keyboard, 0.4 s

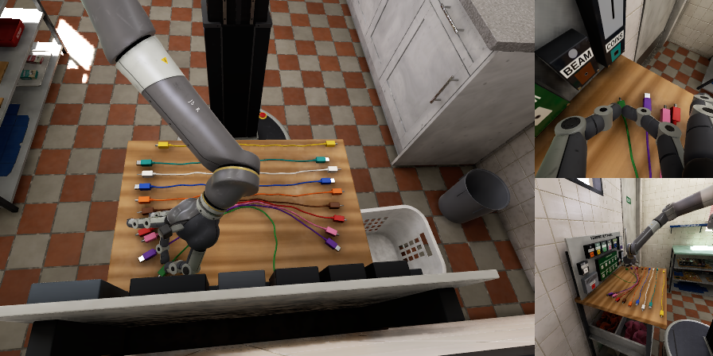R -147 716 160, -53 73 -43, -62 2 78, 0, tips 0 -16 173, 30 115 165, 0 6 172, -30 119 162. Camera 1565, 10 88 47, 99 -11 0

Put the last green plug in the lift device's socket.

> d16 r16 w17 z23 index 0 2 -1
